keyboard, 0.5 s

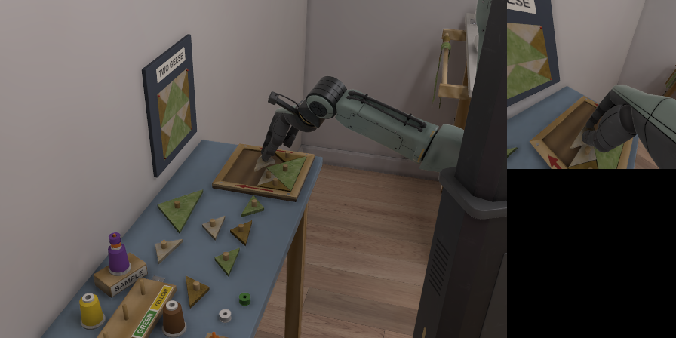R 29 676 1196, -46 89 -1, 2 2 100, 0, tips 20 41 149, 21 69 151, 8 52 84, -13 49 75. Base. Camera 1603, 0 52 86, 100 1 0

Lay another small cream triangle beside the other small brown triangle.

> d23 f18 w55 e2 thumb 1 2 0
